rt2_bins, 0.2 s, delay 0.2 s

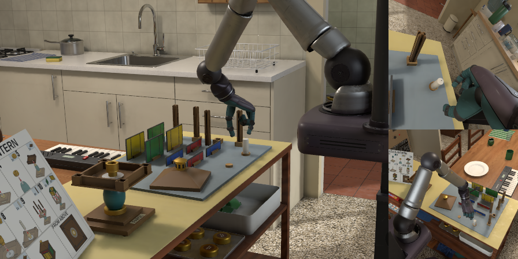R 440 -193 961, 0 0 -100, -65 -76 0, 27, tips 15 17 124, 15 76 125, 6 43 74, -10 40 66, -21 39 59. Base. Camera -281 1506 1460, 45 -86 -26, -89 -46 -3

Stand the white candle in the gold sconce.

0 128 128 127 128 128 128 183 128 128 128 128 128 128 128 128 128 128 128 128 128 128 128 128 128 128
